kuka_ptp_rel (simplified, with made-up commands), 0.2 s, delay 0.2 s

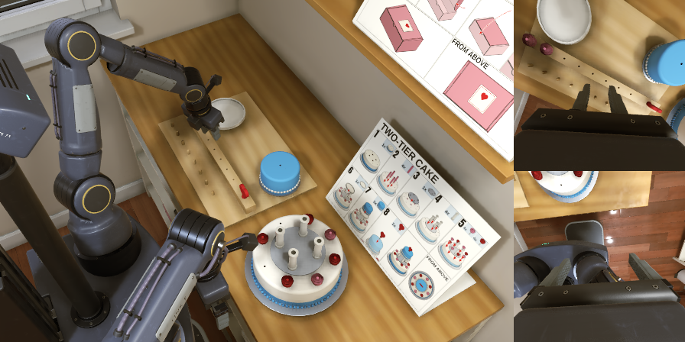R joints -38 -24 -2 123 -17 93 37, 200 -199 333, 0 0 -100, 0 -100 0, 110. L joints 18 18 4 112 -36 37 33, 439 346 146, 21 8 -97, 40 -92 1, 34. Torso joints 588. Base. Camera 95 -614 1238, 28 55 -78, 88 -47 -1

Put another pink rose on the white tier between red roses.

L: PTP_REL {A1 4.42, A2 3.03, A3 -1.59, A4 -5.76, A5 3.18, A6 0.31, A7 -2.46}
